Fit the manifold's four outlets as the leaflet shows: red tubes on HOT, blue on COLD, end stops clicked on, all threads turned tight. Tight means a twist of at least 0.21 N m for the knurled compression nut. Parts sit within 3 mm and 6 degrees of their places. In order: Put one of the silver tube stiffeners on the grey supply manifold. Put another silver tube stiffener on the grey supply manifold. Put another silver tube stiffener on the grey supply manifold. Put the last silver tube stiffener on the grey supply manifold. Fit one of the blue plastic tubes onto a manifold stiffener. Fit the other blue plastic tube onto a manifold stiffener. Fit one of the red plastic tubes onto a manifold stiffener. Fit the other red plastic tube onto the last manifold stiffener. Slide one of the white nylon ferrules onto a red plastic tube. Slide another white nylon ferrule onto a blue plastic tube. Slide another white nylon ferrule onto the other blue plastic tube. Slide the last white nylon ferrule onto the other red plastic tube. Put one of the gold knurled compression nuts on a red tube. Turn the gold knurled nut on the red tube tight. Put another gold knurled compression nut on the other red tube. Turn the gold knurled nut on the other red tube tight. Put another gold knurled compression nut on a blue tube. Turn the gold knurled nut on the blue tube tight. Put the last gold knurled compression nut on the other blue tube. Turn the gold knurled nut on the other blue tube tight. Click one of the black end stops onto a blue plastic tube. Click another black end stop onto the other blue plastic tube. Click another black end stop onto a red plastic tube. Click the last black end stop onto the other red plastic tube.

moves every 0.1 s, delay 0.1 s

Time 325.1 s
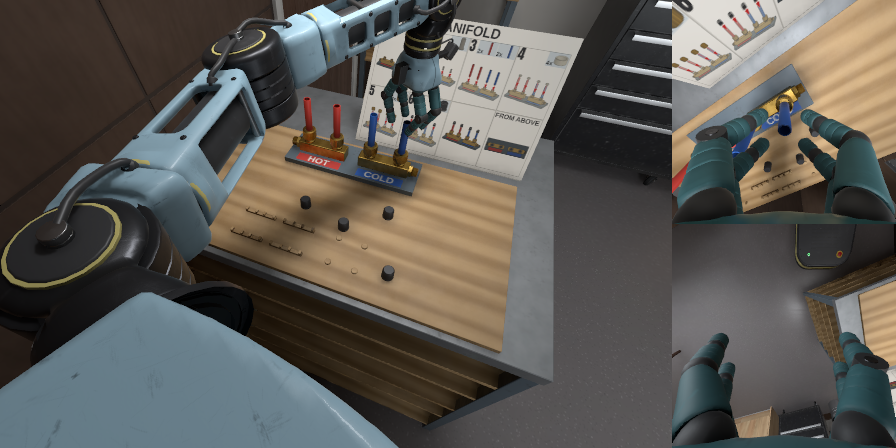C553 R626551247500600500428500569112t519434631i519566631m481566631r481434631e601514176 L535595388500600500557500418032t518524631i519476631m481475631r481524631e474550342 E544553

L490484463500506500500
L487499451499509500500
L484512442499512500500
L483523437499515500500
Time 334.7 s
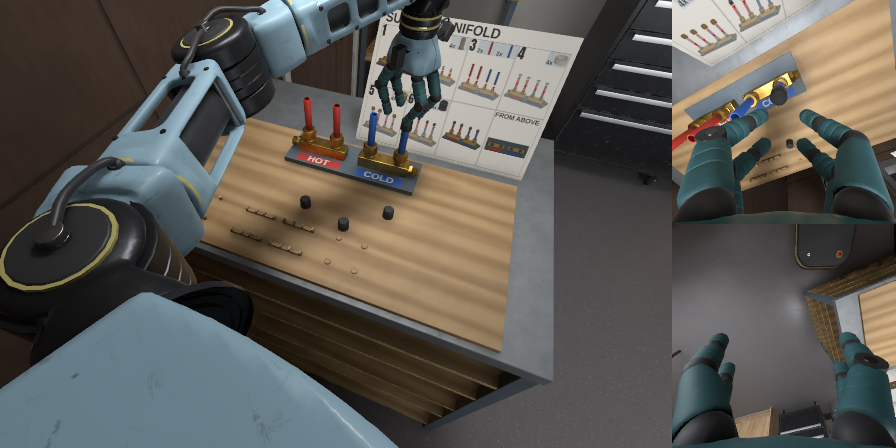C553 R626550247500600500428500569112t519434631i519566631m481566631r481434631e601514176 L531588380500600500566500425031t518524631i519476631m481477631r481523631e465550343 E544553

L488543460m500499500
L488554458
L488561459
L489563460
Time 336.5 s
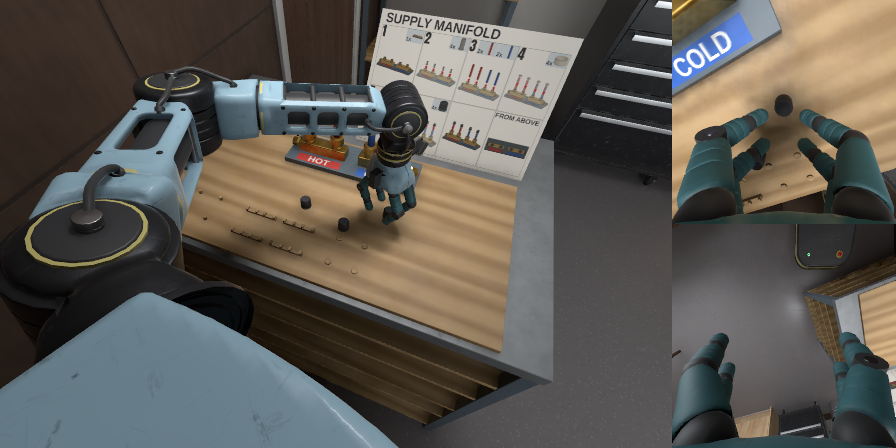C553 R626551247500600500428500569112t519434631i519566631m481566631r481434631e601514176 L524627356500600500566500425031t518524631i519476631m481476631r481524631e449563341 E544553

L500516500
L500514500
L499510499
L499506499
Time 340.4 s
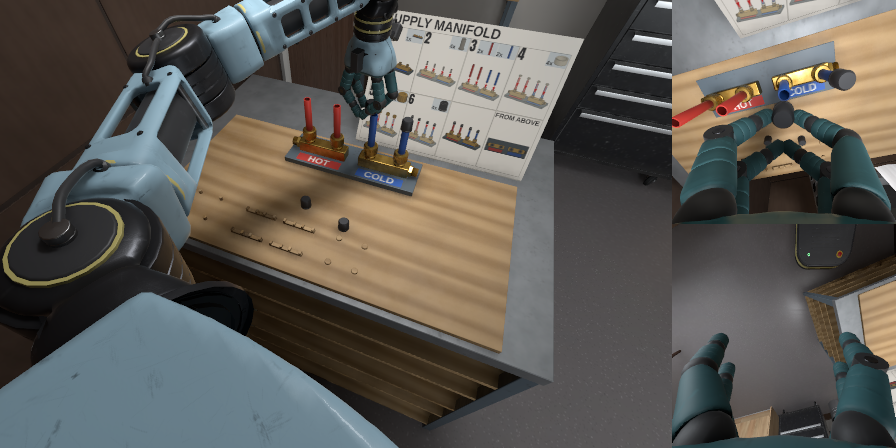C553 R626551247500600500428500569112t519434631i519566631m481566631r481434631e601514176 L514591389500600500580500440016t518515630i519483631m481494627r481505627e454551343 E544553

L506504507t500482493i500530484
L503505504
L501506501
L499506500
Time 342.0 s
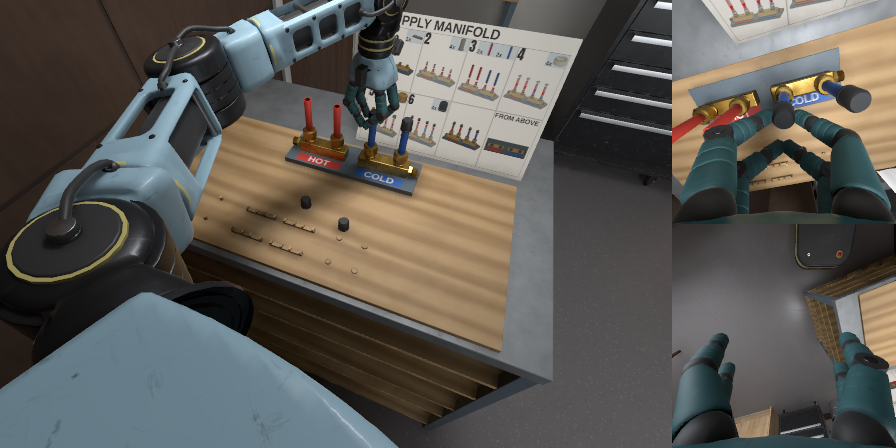C553 R626551247500600500428500569112t519434631i519566631m481566631r481434631e601514177 L517599392500600501580500440016t518516631i519483631m481494627r481505627e457554344 E544553

hold
L499503500t500490497i500516494m500508496r500492496
L499500500t500499500i500500501m500501500r500501500
Lt500502500i500498500m500498500r500502500
L499498500t500504500i500496500m500496500r500504500
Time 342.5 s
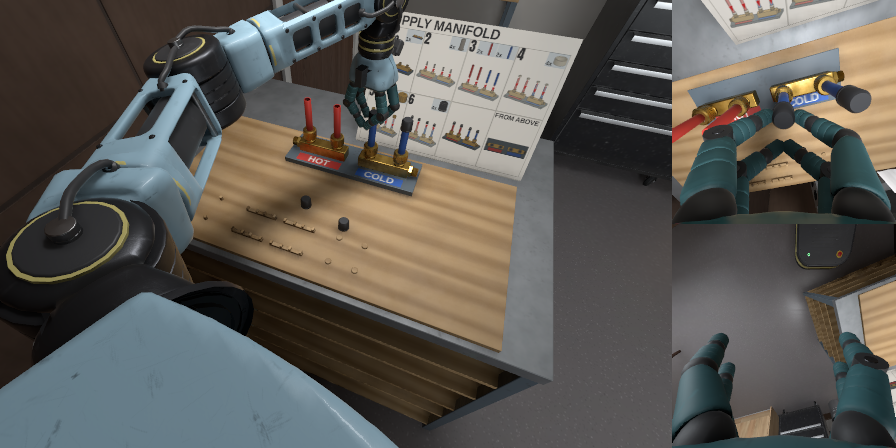C553 R626551247500600500428500569112t519434631i519566631m481566631r481434631e601514177 L517599392500600501580500440019t518517631i519482631m481494627r481507628e457554344 E544553

L499490499t500507499i500493499m500489501r500511501
L498479497t500508500m500487503r500513503
L496473491500501500500t500504500i500497500m500488503r500512503
L493473484500503500500m500492502r500508502
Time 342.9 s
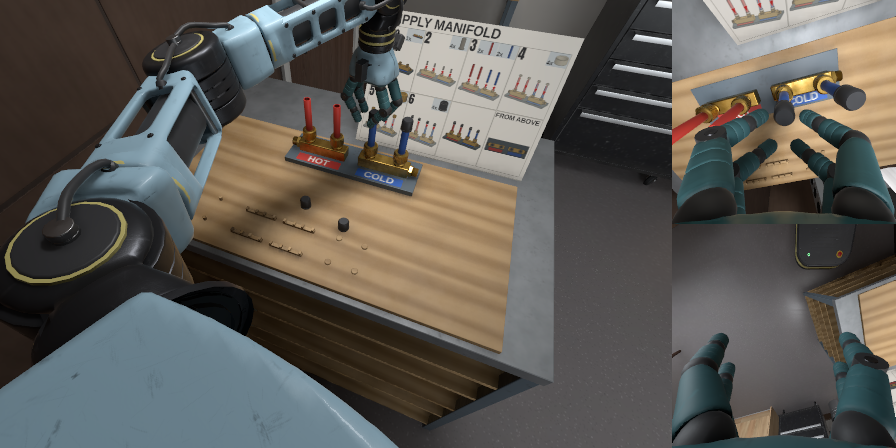C553 R626551247500600500428500569112t519434631i519566631m481566631r481434631e601514176 L516596391500600500580500440033t518525631i519476630m481483629r481517629e457553343 E544553

L489484473500507500500m500495501r500505501
L485498464500510500500
L481517454499515500500
L478531449499518500500
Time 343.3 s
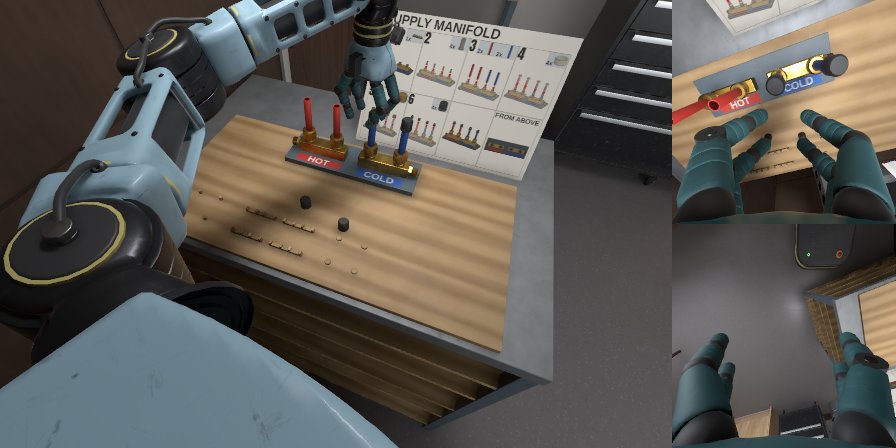C553 R626551247500600500428500569112t519434631i519566631m481566631r481434631e601514176 L513593381500600501574501432033t518525631i519476631m481477631r481523631e448552342 E544553

L477542446499520500500
L477548447499521500500
L478552448499522500500
L479554450498521500500
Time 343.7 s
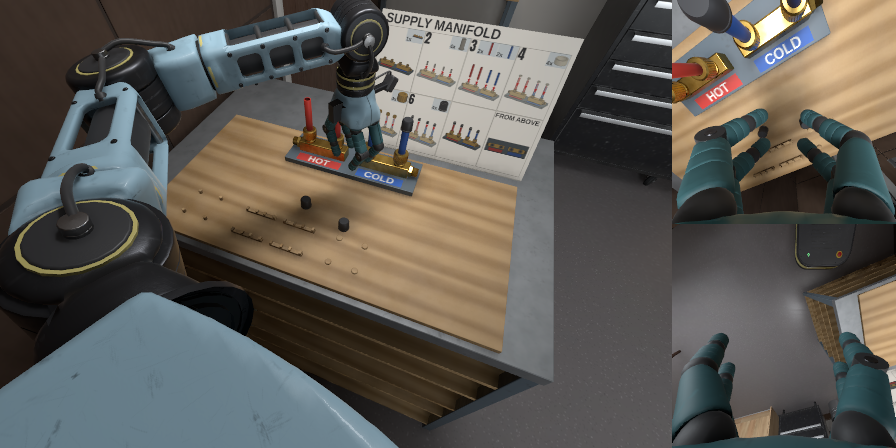C553 R626551247500600500428500569112t519434631i519566631m481566631r481434631e601514176 L507604367500600502559501420033t518525631i519476631m481477631r481523631e437555339 E544553

L481551454498519500500
L483546460498515500500
L487536469499510500500
L491527478
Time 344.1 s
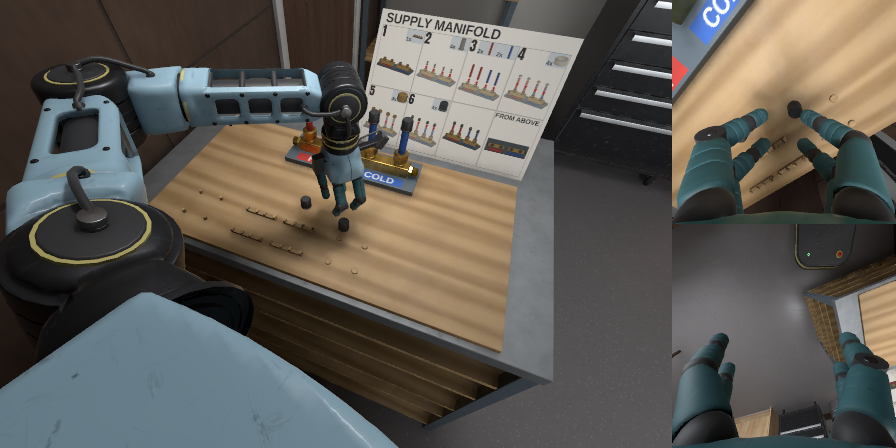C553 R626551247500600500428500569112t519434631i519566631m481566631r481434631e601514176 L501622352500600501541501409033t518525631i519476631m481477631r481523631e427557334 E544553

L495517487
hold
hold
hold
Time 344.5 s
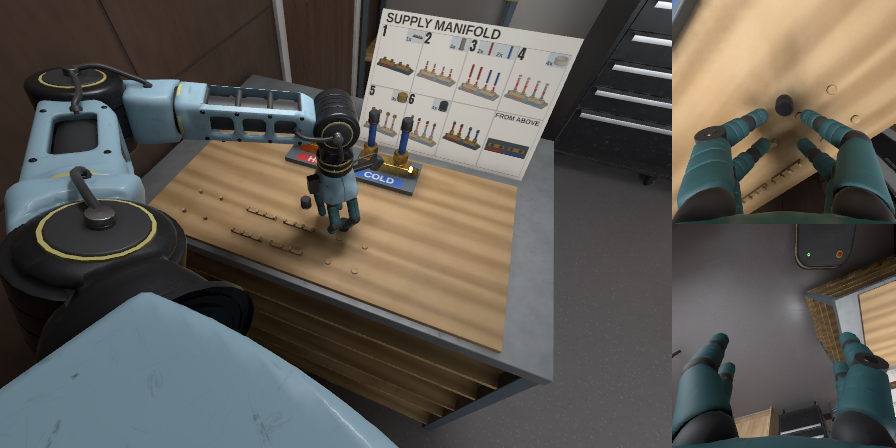C553 R626551247500600500428500569112t519434631i519566631m481566631r481434631e601514176 L499626350500600500540500408033t518525631i519476631m481477631r481523631e426558334 E544553

hold
L499505499
L500510499
L500515499
L500516499
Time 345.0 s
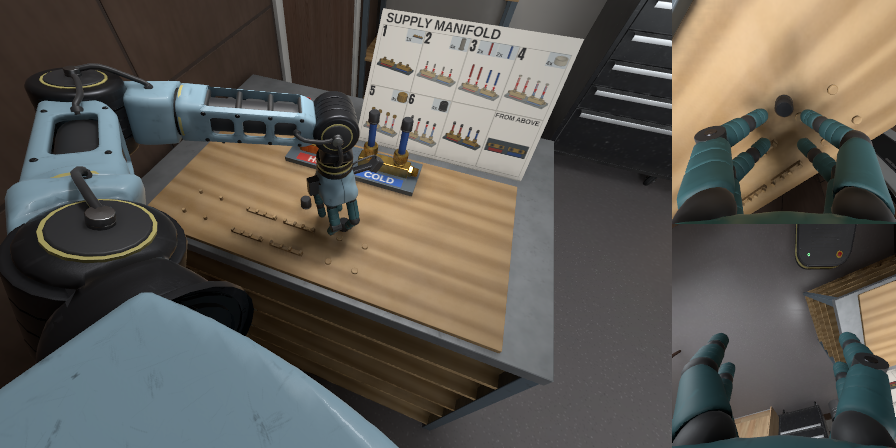C553 R626551247500600500428500569112t519434631i519566631m481566631r481434631e601514176 L499628349500600500540500408033t518525631i519476631m481477631r481523631e426558334 E544553

L499514499
L499510499
hold
hold
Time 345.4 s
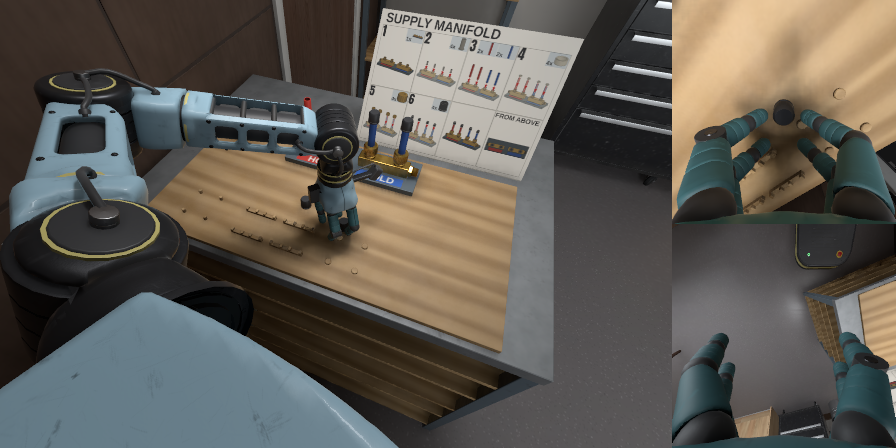C553 R626551247500600500428500569112t519434631i519566631m481566631r481434631e601514176 L499632349500600500540500408033t518525631i519476631m481477631r481523631e426559334 E544553

hold
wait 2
Lt500495500i500505500m500505500r500495500
Lt500489500i500511500m500511500r500489500
Lt500489500i500511500r500488500
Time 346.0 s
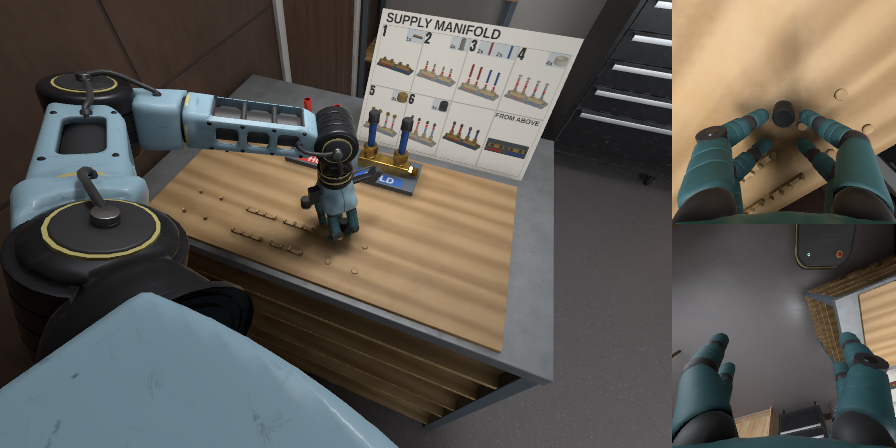C553 R626551247500600500428500569112t519434631i519566631m481566631r481434631e601514176 L499633349500600500540500408024t518520631i519480631m481481631r481519631e427559334 E544553

Lt500498500i500502500m500502500r500497500
Lt500494497i500512495m500509496r500491496
Lt500487494i500523489m500518491r500482490
L499499500t500483492i500527486m500523488r500477487
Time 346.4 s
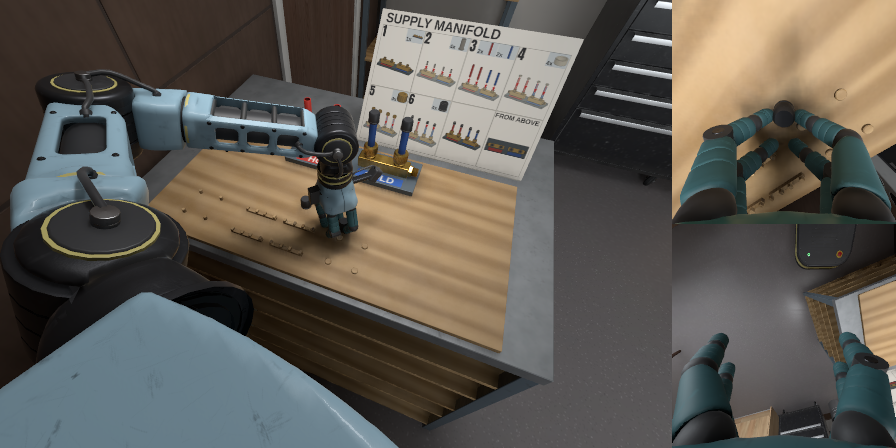C553 R626551247500600500428500569112t519434631i519566631m481566631r481434631e601514176 L499633349500600500540500408017t518517630i519483631m481492627r481507628e427559334 E544553

L499492501m500516491r500484491
L499484505t501482492i500528486m500516491r500484491
L498474514500498500500
L497468525500496500500
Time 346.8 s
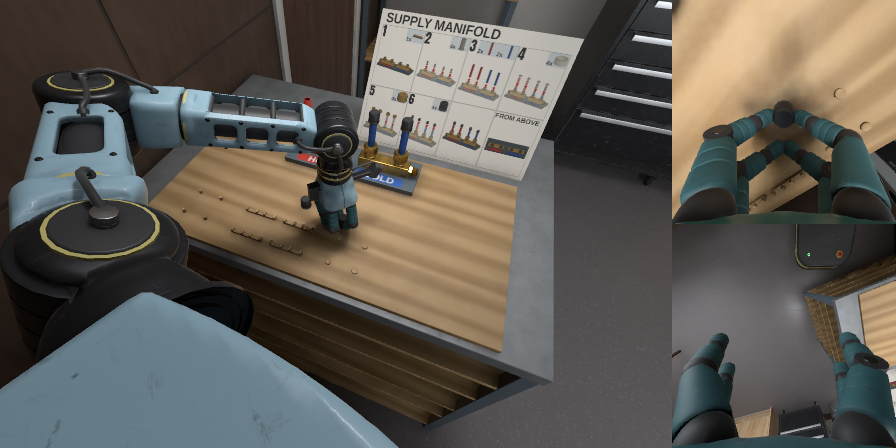C553 R626551247500600500428500569112t519434631i519566631m481566631r481434631e601514176 L499630350500600500540500408016t519516630i519483630m481494627r481505626e426559334 E544553

L495462535500491500500
L495457542500488500500e504490504
L495454546500486500500
L495453548500485500500
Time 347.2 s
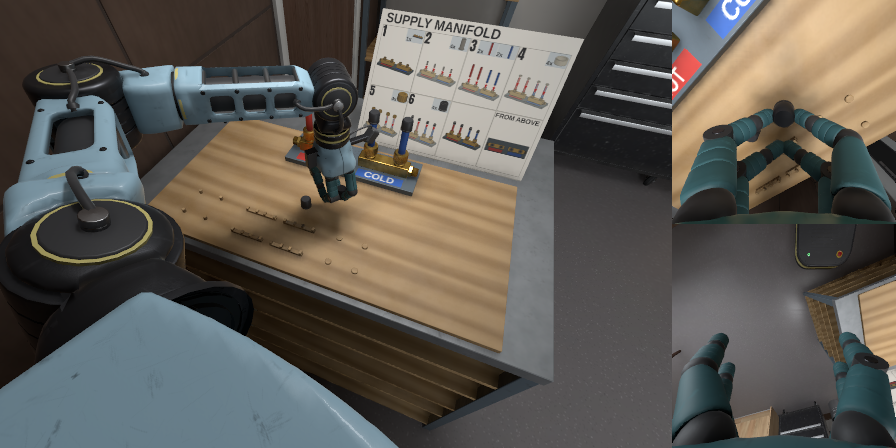C553 R626551247500600500428500569112t519434631i519566631m481566631r481434631e601514176 L498618361500600500548500412016t519516630i519483630m481494627r481505626e426556334 E544553

L494453548500485500500
L494453548500485500500
L494455549501484500500
L495457548501485501500
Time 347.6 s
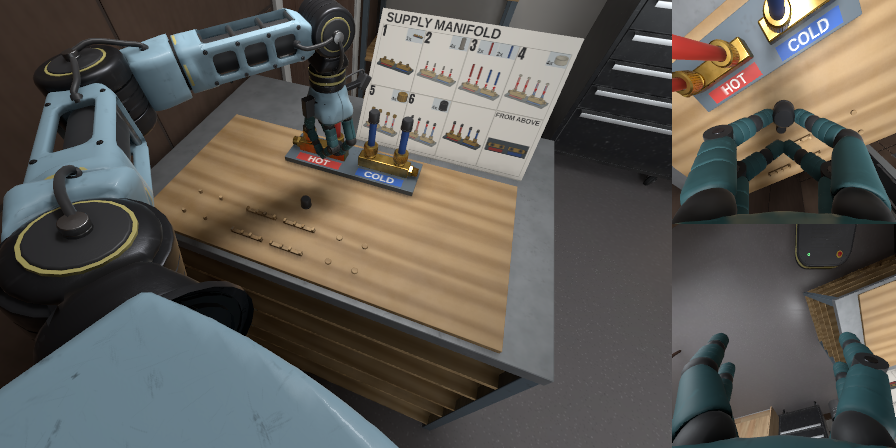C553 R626550247500600500428500569112t519434631i519566631m481566631r481434631e601514176 L496601379501600499564499423016t519516630i519483630m481494627r481505626e432553337 E544553

L495463545501487501500
L496470540501491501500
L497482531501494500500
L497492522
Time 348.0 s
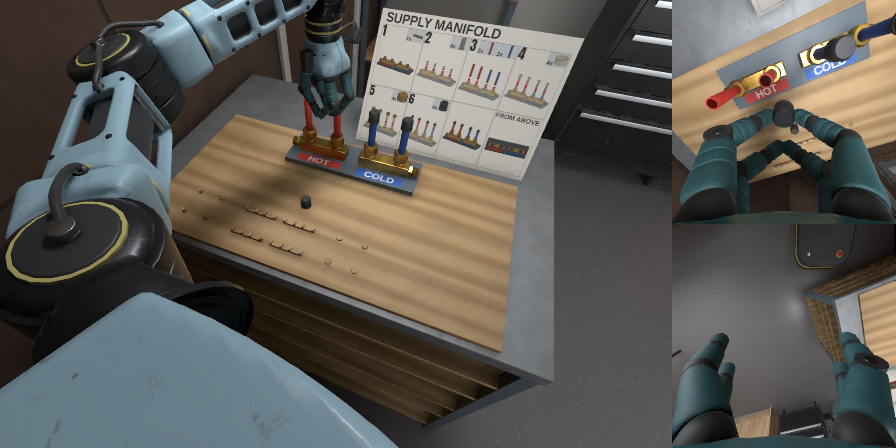C553 R626551247500600500428500569112t519434631i519566631m481566631r481434631e601514176 L495592391500600499572499430016t519516630i519483630m481494627r481505626e439552340 E544553

L497498512
Lt499482493i501529486
Li501529486
Li501529486
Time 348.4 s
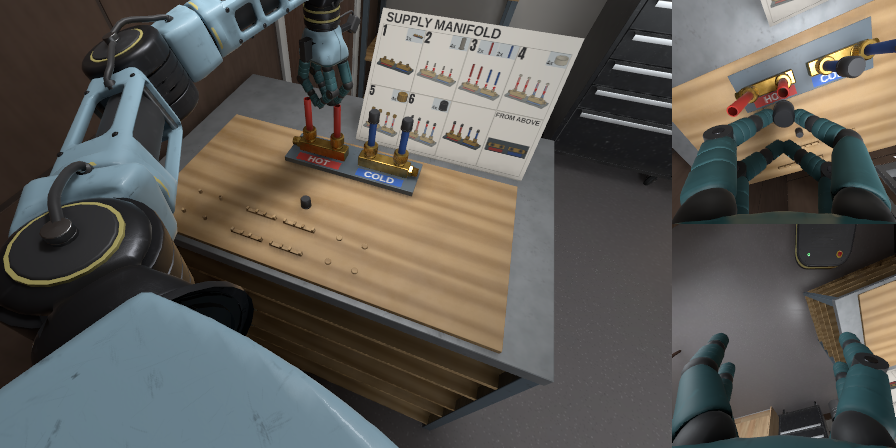C553 R626550247500600500428500569112t519434631i519566631m481566631r481434631e601514176 L494591396500600499573499432016t519516630i519483631m481494627r481505626e443551341 E544553

Li501529485
Li501529485
L500500500i501529485
L503501503i501529485
L506502506i501529485
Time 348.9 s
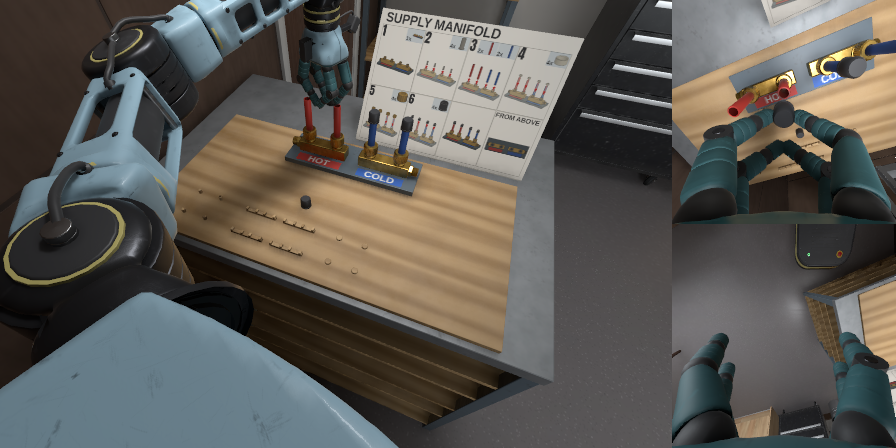C553 R626550247500600500428500569112t519434631i519566631m481566631r481434631e601514176 L494591396500600500573500432016t518516630i519483631m481494627r481505626e443551341 E544553

L508502507i501529485
L508503507i501529485
L505504504i501529485
L503505502501500500500i501529485
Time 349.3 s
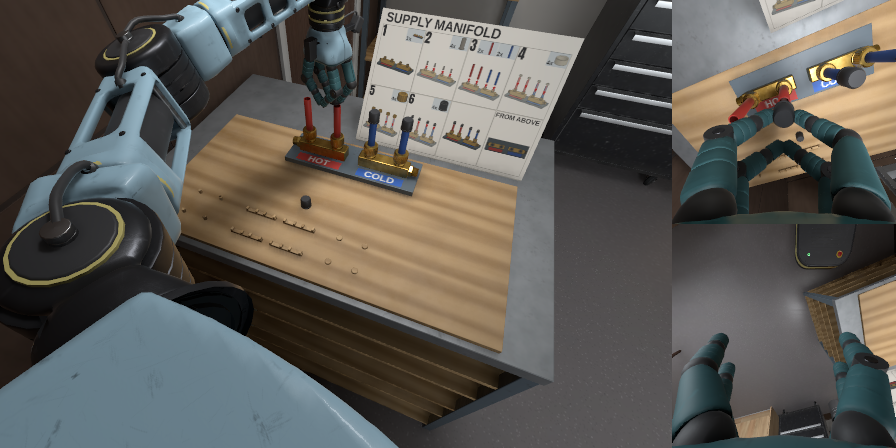C553 R626551247500600500428500569112t519434631i519566631m481566631r481434631e601514176 L496592398500600499573499432016t518516630i519483631m481494627r481505626e446551342 E544553

L500506500i501529485
L499506499i501529485
L499506499i501529485
L499506499i501529485
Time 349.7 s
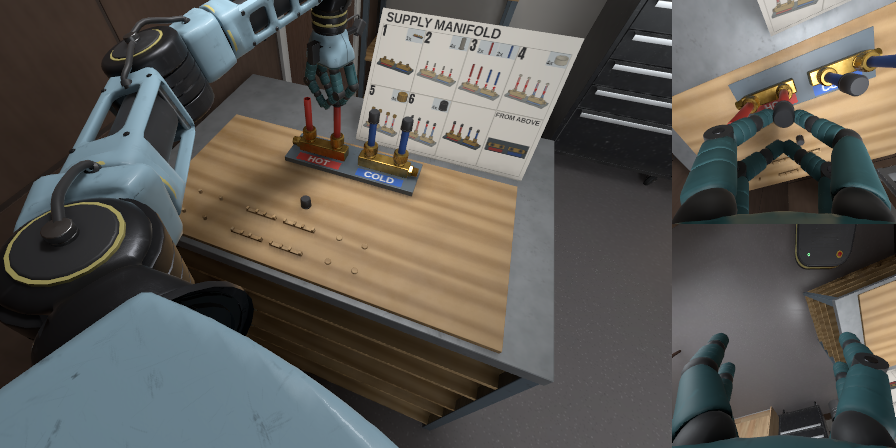C553 R626550247500600500428500569112t519434631i519566631m481566631r481434631e601514176 L497594399500600500573500432016t518516630i519483631m481494627r481505626e447552342 E544553

L500506499i501529485
L500507499i501529485
L500508499i501529485
L499509499i501529485
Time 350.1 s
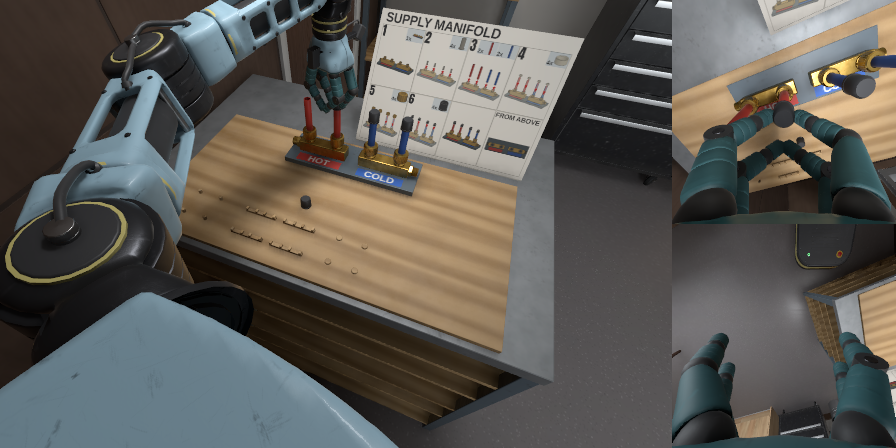C553 R626550247500600500428500569112t519434631i519566631m481566631r481434631e601514176 L497596399500600500573500432016t518516630i519483631m481494627r481505626e447553342 E544553

L499509498i501529485
L499508498i501529485
L499507499i501529485
L499508500i501529485
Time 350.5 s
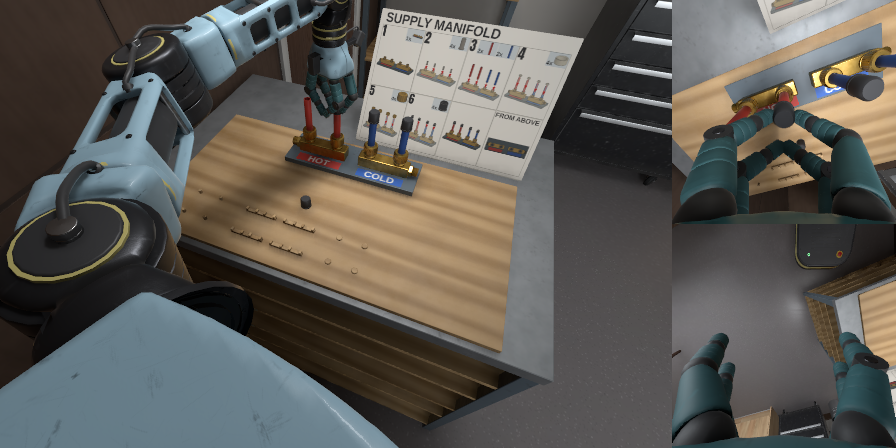C553 R626551247500600500428500569112t519434631i519566631m481566631r481434631e601514177 L497599399500600501573500432016t518516630i519483631m481494627r481505626e446553342 E544553

Li501529485
Li501528485
L499506500i501528485
Li501528486
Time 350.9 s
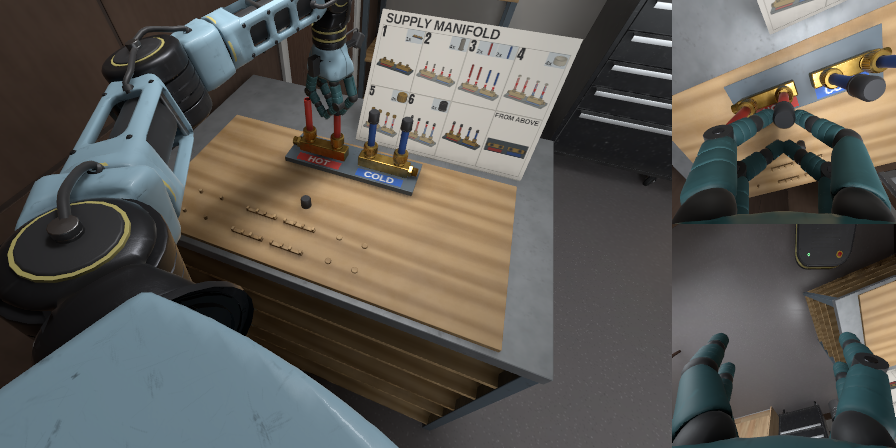C553 R626551247500600500428500569112t519434631i519566631m481566631r481434631e601514177 L497599400501600501573500432016t518516630i519484630m481494627r481505626e446554343 E544553

Li501528486
Li501528486
Lt500486494i501523489m500513493r500487493
L499503500t500494498i501509497m500505498r500495498
L499500500t500501500i500499500m500499500r500501500
Lt500503500i500497500m500497500r500503500
L499499500t500505500i500496500m500496500r500504500
L499491499t500507500i500493500m500489502r500512502
